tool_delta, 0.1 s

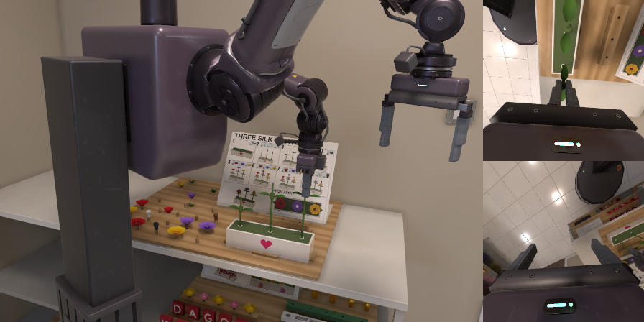R 313 165 660, 0 100 0, -70 0 71, 110. L 198 406 1048, 0 100 0, 35 0 94, 8. Base. Camera 622, 1 29 96, 100 -3 0

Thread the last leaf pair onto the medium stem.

R500500500500500500500 L500503490500500500497 B500500500
